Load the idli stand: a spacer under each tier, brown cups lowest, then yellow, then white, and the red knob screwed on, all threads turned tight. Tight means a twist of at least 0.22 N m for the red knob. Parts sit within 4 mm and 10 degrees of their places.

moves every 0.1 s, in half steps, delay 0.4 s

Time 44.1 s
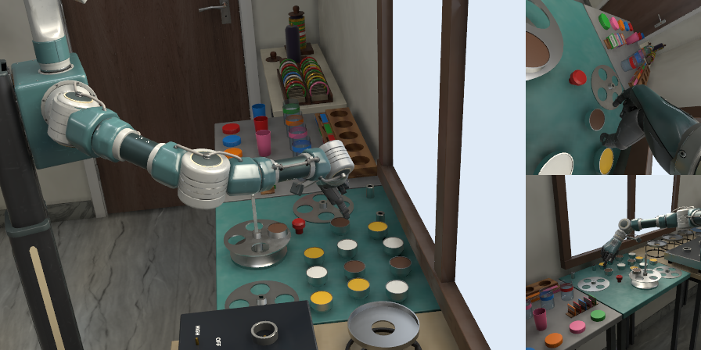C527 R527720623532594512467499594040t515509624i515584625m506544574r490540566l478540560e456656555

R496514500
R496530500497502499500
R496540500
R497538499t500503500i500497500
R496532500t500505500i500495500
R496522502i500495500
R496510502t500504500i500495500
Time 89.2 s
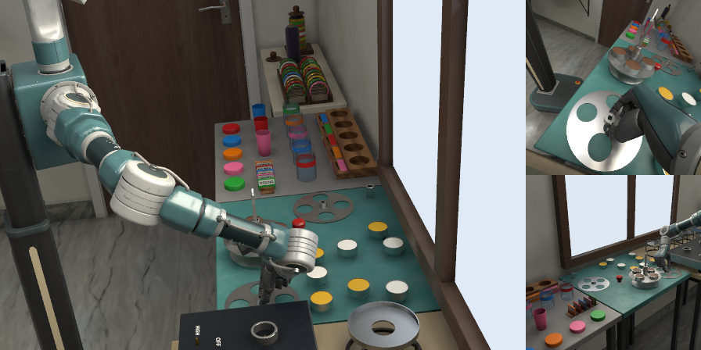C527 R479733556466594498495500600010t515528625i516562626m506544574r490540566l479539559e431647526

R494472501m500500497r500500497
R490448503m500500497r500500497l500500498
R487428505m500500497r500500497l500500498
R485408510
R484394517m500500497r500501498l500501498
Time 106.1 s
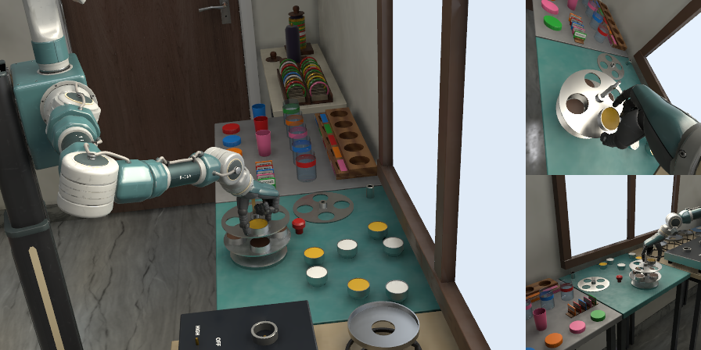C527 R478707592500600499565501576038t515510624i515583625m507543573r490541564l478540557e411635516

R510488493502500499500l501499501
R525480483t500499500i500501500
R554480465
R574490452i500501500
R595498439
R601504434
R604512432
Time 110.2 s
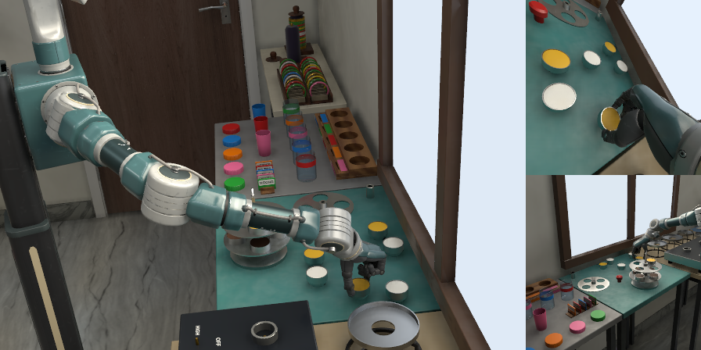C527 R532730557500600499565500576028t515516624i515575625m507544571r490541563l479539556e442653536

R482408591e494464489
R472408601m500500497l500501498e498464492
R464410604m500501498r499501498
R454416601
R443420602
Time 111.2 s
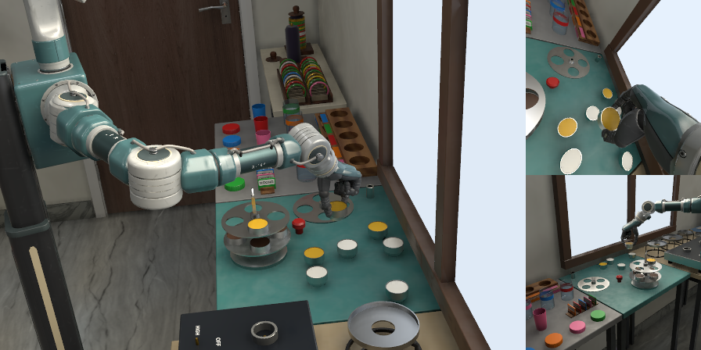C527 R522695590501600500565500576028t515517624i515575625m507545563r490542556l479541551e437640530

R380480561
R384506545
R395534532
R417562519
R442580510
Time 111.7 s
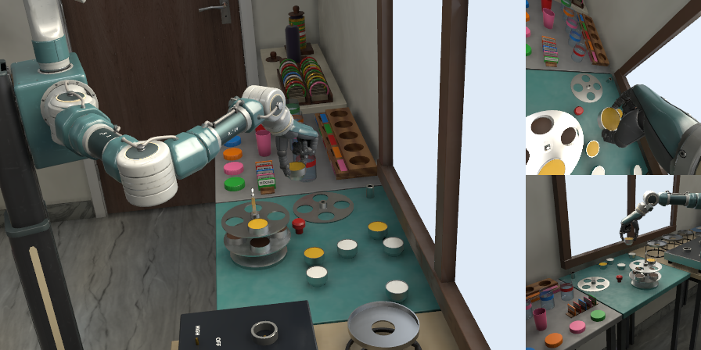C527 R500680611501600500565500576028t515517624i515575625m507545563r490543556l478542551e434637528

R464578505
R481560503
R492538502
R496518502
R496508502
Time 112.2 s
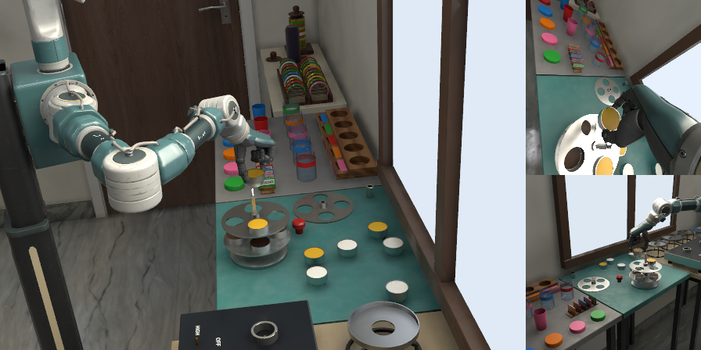C527 R477690618501600500565500576028t515517624i515575625m507545563r490543556l478542551e429639524

hold
hold
hold
hold
R498498501
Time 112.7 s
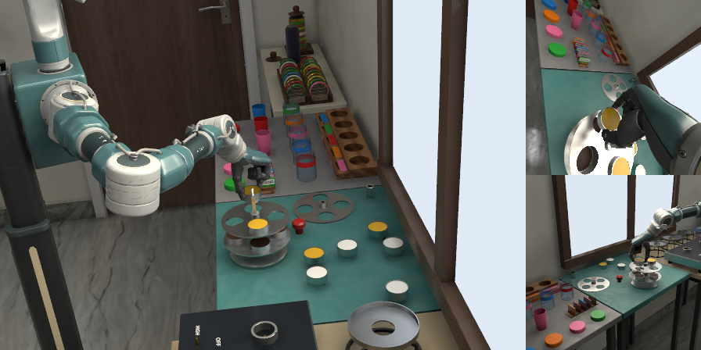C527 R475700618500600500565500576028t515517624i515575625m507545563r490543556l478542551e429641524

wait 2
R498500501t500512498
R498504501498500501500
R499508498
R499510498
R499510498
R499510498
R500510500500500500500
R498510501
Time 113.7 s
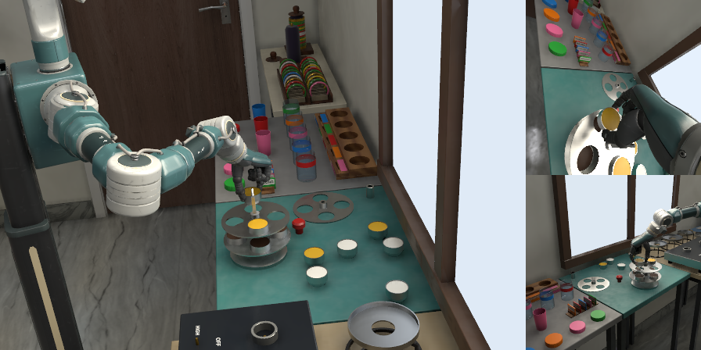C527 R475701618500600499565501576028t514517624i515575625m507545563r490543556l478542551e429641524

R496510502
R496510502
R496510502
R496510502
R498510501e502494499
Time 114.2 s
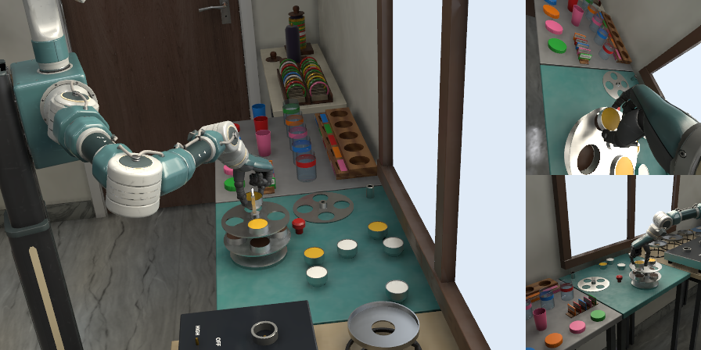C527 R475703618499600499565501576028t514517624i515575625m507545563r490543556l478542551e429641524

R498510501
R498506501t500506499i501494499
Rt501500500i500499500
Rt500499500i500501500
Rt500499500i500502500
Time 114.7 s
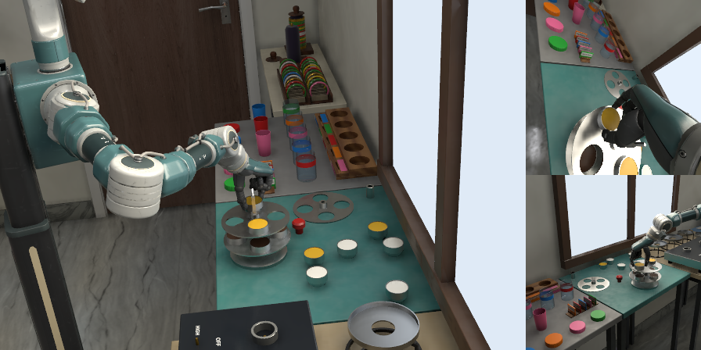C527 R475706618499600499565501576028t514517624i515575625m507545563r490543556l478542551e429642525

Rt500498500i500502500
Rt500497500i500503500
Rt500495500i500506500m500499504r500500503l500499501
Rm500500506r500499504l501498505
Rt500498500m500500506r500498507l500499504
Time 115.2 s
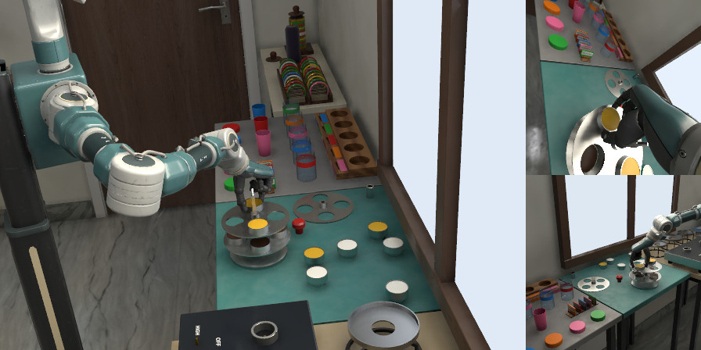C527 R475707618499600500565501576031t515515624i515577625m507545563r490543556l478542551e429641525

Rm500500506l500499503
Rm500499505r500501503l500500502
Rr500500502
Rr500500502l501500502
Rm500500501
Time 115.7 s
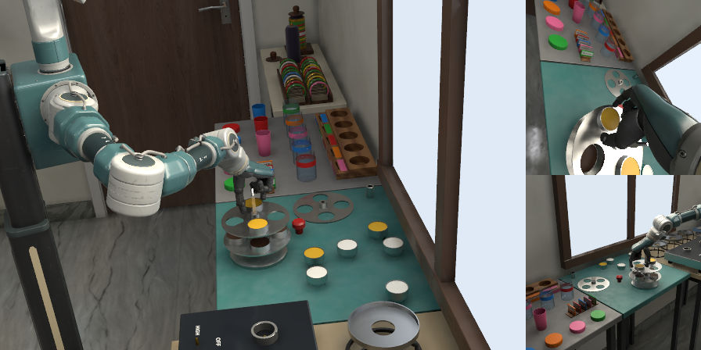C527 R475707618499600500565501576039t515510624i515583625m507544569r490541560l478540555e429641525

Rr500500502l500500502
Rr500499501
hold
R499496503
R503480505
R514464509501498497500t500499500i500501500l501499501
R540458520498492496500
R569466527495482494500i500501500
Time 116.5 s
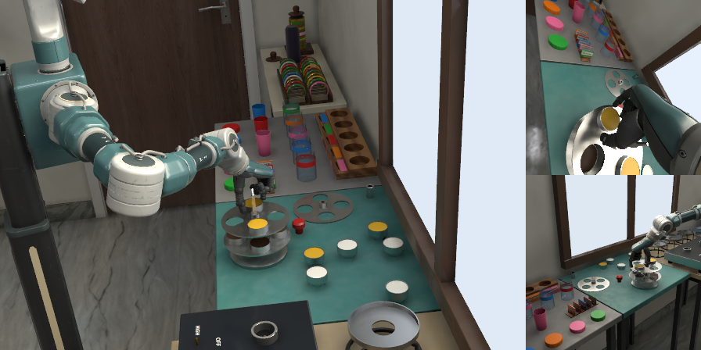C527 R475707618499600500565501576038t515510624i515583625m507543574r490540566l478540559e429641525

R599482534493472490500
R616502532493466486500
R625516523492462484500e562510558
R624524512492458481500e555512557
R623530501493456479500e548518556
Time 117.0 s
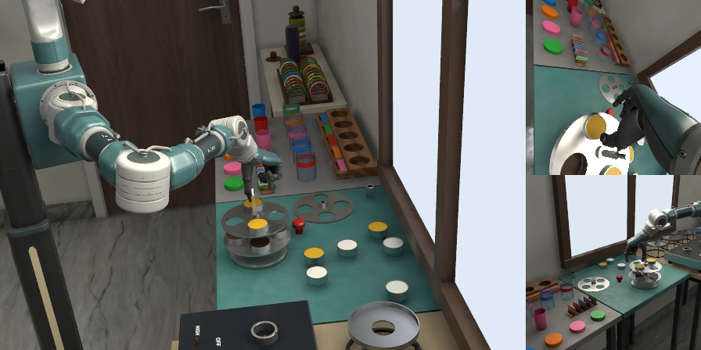C527 R483700621502600498560500580039t515509624i515584625m507543574r490540566l479539560e434641528

R621538493495454478500e545526560
R621540482495456478500e543538565
R618542474496458480500e541546573
R608542466497464481500e539546579
R594540464499470485500
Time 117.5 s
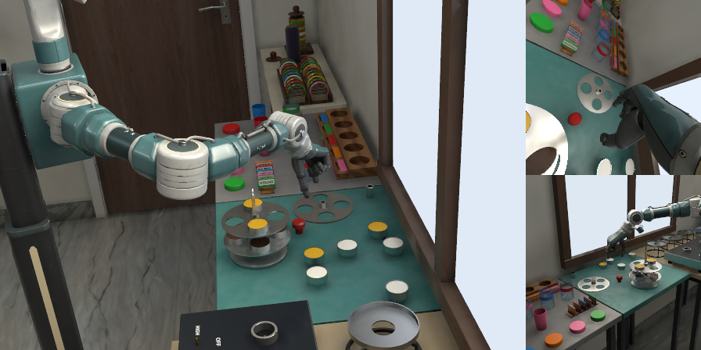C527 R514704625515599495531500595040t515509624i515584625m507543574r490540566l479539560e449644542

R566534470501480488500
R539526480500486491500
R518514486
R505504493
R499500498
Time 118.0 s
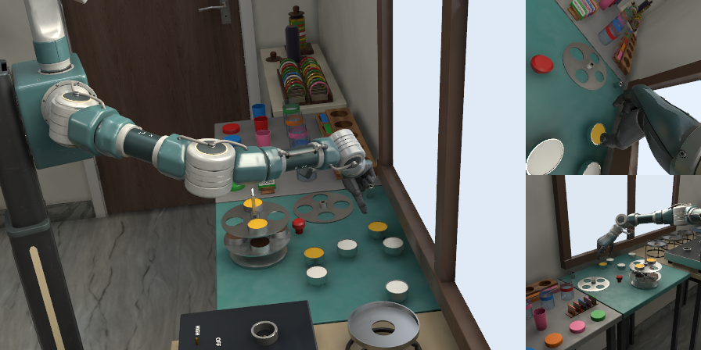C527 R543715619530595501498500600040t515509624i515584625m507543574r490540566l479539560e459653561

hold
hold
hold
hold
R497512499
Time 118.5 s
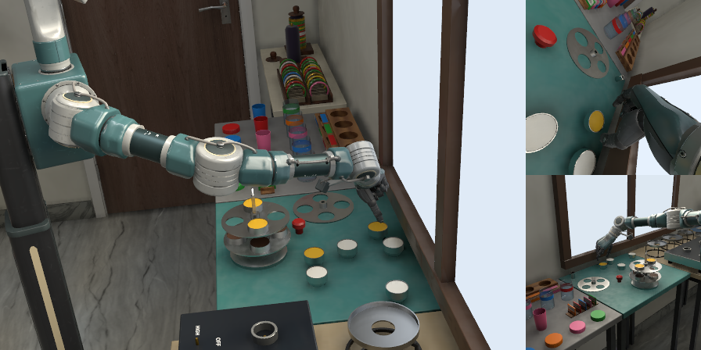C527 R549719616534594503492500600040t515509624i515584625m507543574r490540566l479539560e462656568

R498530496
R498542496
R499540498t500503500i500497500
R497532499t500505500i500495500
R496522500i500495500
R496510500t500504500i500495500
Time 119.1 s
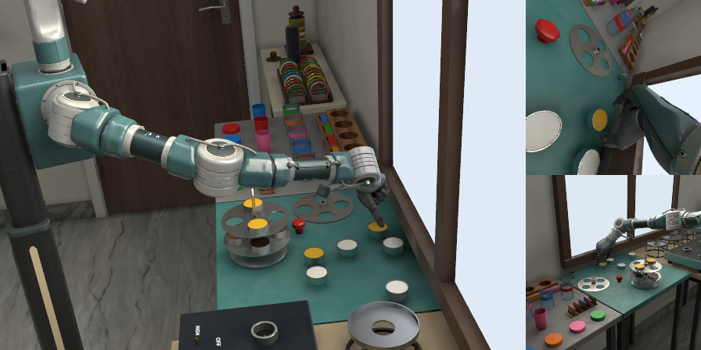C527 R549723615534594503492500600040t515509624i515584625m507543574r490540566l479539560e462658569

R496502502t500504500i500495500
Ri500495500
Rt500499500i500495500
Rt501503500i501497500
Rt501508499i501493499m500500498r500501498l500501498
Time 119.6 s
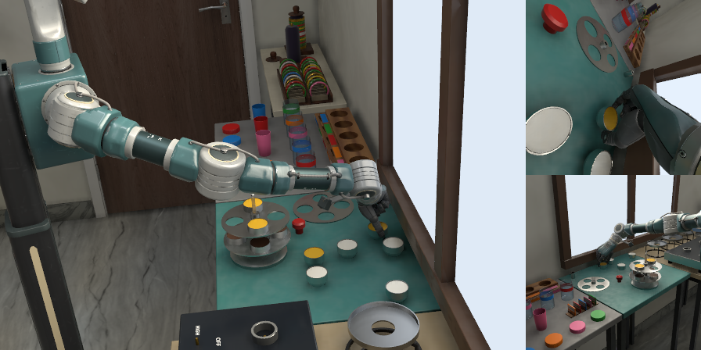C527 R550730615534594503492500600031t515514624i515578625m507543574r490540566l479539560e462662573

Rt501513498i501490498m500500497r500500497l501500497
Rm500500497r500500497l501500497
Rt501513499i501488498m500500497r500500497l501500497
Rm500500497r500500497
Rm500500497r500500497l500500498
R494496501m500500497r500500497l500500498
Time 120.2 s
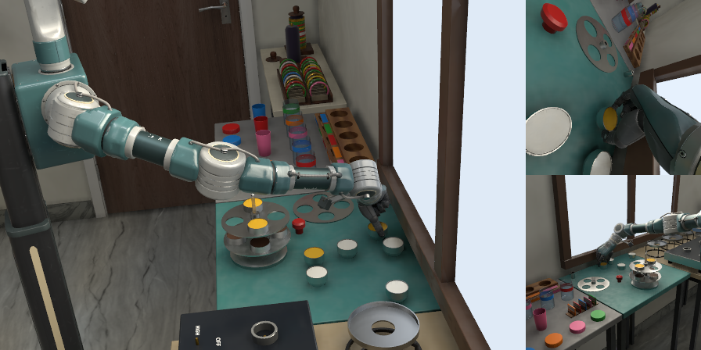C527 R550730615534594503492500600028t515516624i515575625m507543572r490540564l479539558e462662573

hold
Rm500500497r500501497l500501498
hold
hold
R484484499t500512498m500501498r499501499l500501499
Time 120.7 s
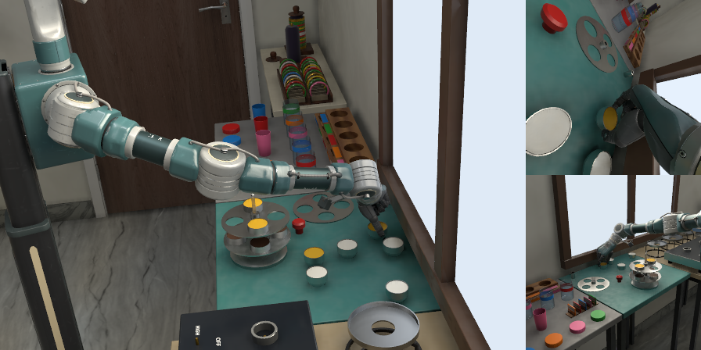C527 R550730615534594503492500600028t515516625i515575625m507543568r490540560l479539554e462662573

R470468495
R451448488499498498500e477468417
R437432483m500501499r500501499l500501499
R423418477502496499500
R415408472503494501500
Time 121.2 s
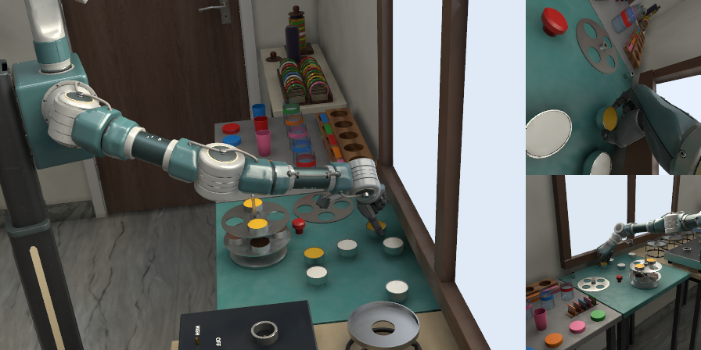C527 R548728615534594503492500600028t515516624i515575625m507544564r490541557l479541552e461662571

R410404470501492502500
R410404470501492502500
R408404471500492500500
R406406472501492502500
R406406475501490502500
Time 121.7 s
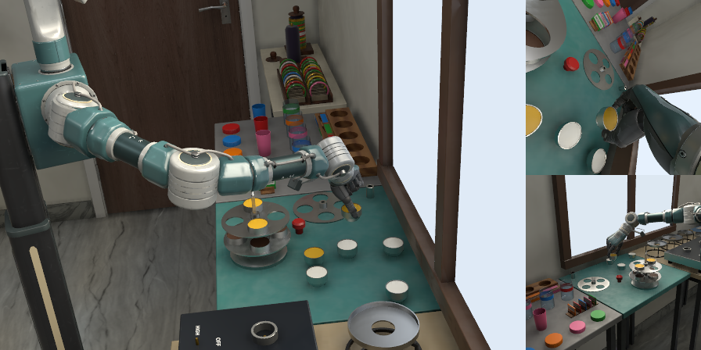C527 R531710609535594504489500599028t515516624i515575625m507545563r490542556l478542551e452652547

R404408476501490502500
R399410481500490500500
R395416485498490501500
R390424492499490503500
R386436499501492502500
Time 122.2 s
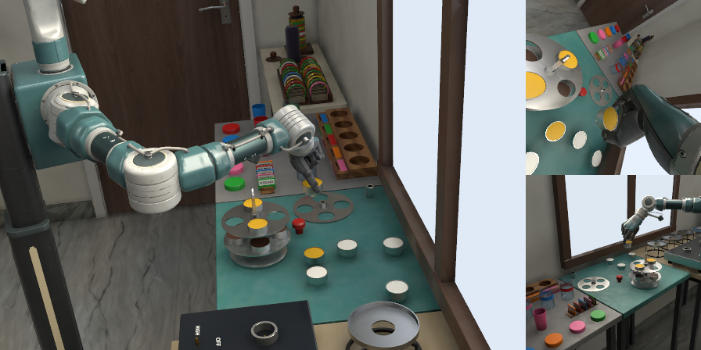C527 R509687602535594506482500598028t515516624i515575625m507545563r490542556l478542551e436642529

R389462504501492502500
R398490508500492500500
R414528513501492502500
R430560517501494502500e453498484
R448592516501494502500e469502489
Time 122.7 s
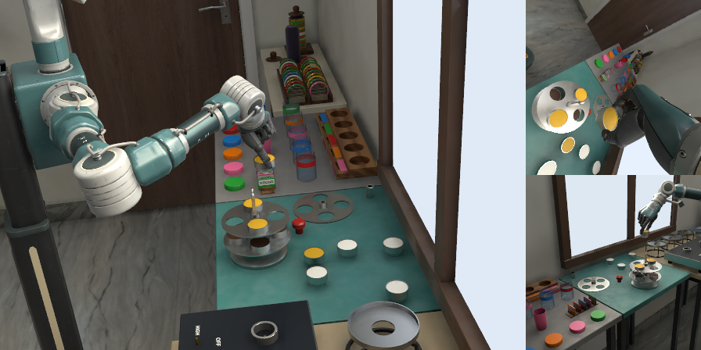C527 R482669599534594508475500597028t515516624i515575625m507545563r490542556l478542551e419636519

R462610513500494500500
R477610508500494500500
R485600506
R493572504500496500500
R496548502
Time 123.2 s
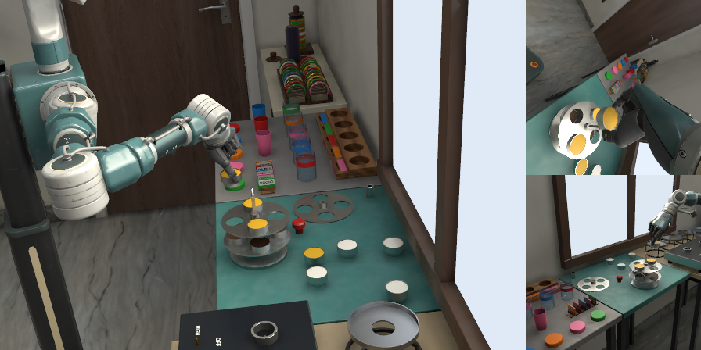C527 R464681602533594511470500595028t515516624i515575625m507545563r490542556l478542551e407634514

R498524501
R496512502
R497502504499500498500
hold
hold
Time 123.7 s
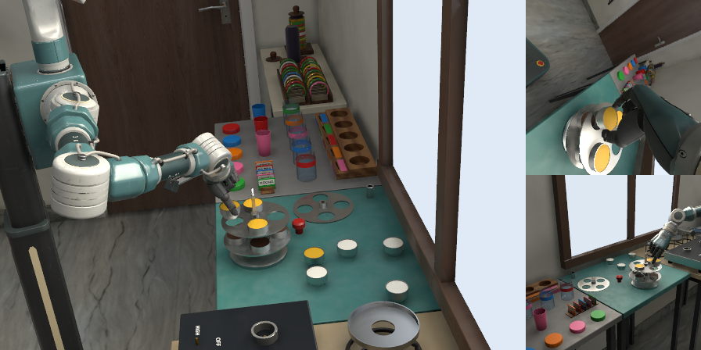C527 R462701603532594512466500594028t515516624i515575625m507545563r490542556l478542551e408634515

hold
hold
R498498501
hold
R500500500
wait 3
R499500503
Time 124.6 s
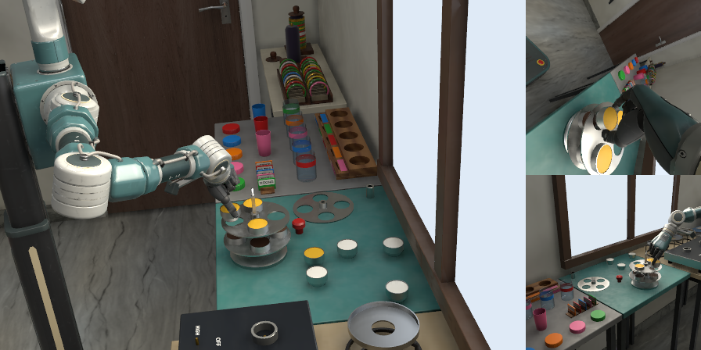C527 R462702603533594512466500594028t515516624i515575625m507545563r490542556l478542551e409635515

R503502505498500501500
R505506506
R507508505
R504510503
R499510503
R496510502
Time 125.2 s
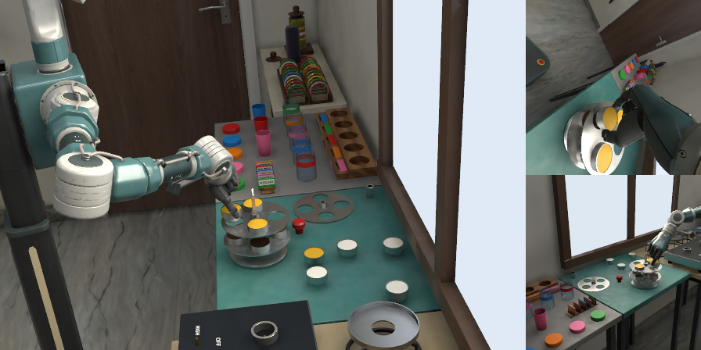C527 R463702604533594511466501594028t515516624i515575625m507545563r490542556l478542551e409635515

R496510502
R498510501
R498512501
R498510501t501506499i501494499
Rt501500500i500499500
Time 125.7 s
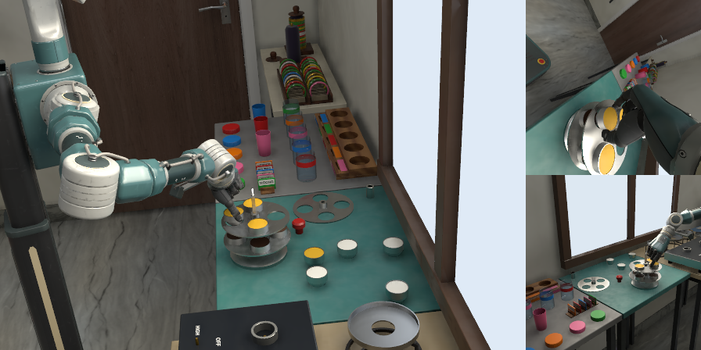C527 R464705604532594511467501594028t515516624i515575625m507545563r490542556l478542551e411636516

Rt500499500i500501500
Rt500499500i500502500
Rt500498500i500502500
Rt500497500i500503500
Rt500494500i500506500m500499504r500500503l501498502
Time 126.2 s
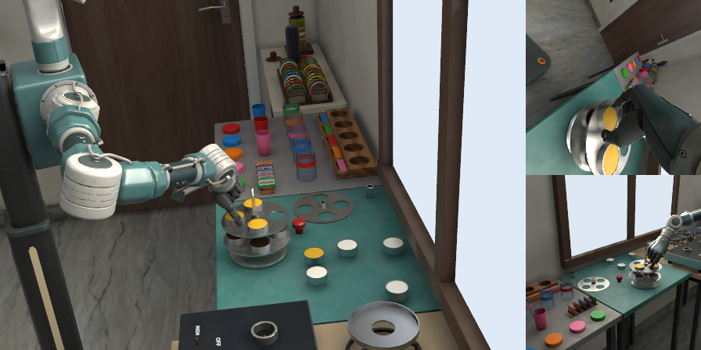C527 R464707604532594511467501594030t515515624i515576625m507545563r490542556l478542551e412636516

Rt500496500m500498507r500499504l500499503
Rt500498500m500498507r500498508l501498506
Rm500500506l500500504
Rm500500505l500500502
Rr500500502l500500502
Rr500500502
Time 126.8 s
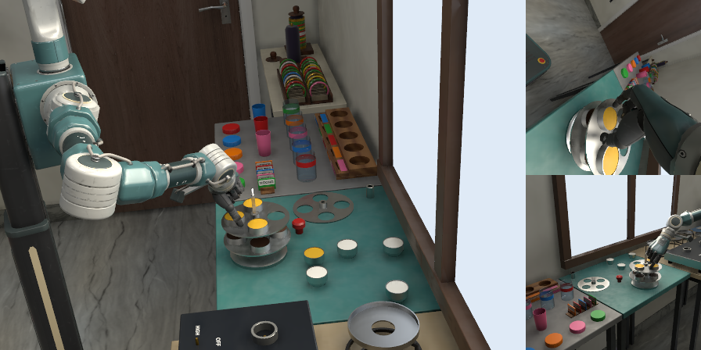C527 R464707604533594511467501594038t515510624i515583625m507543568r490541559l478541553e412636516

hold
Rl500500501
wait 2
R502478504l501499501
R511458508501502502500t500499500i500501500
R537442514497508508500
R568440518497514515500i500501500
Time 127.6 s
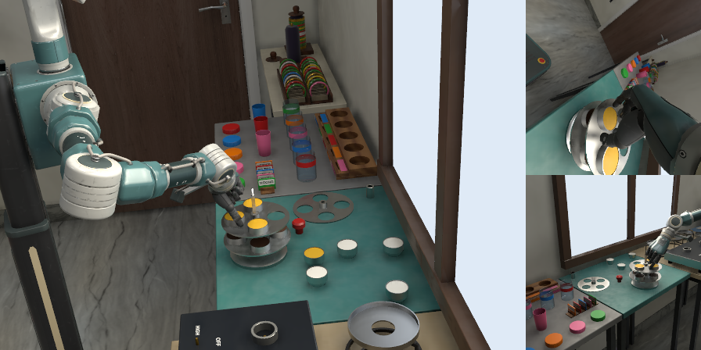C527 R464707604533594511467501594038t515510624i515583625m507543574r490540566l478540559e412636516

R603454516494522523500
R624474505493528529500
R631498488493534533500
R627518467495536534500e577516552
R611542449497536533500
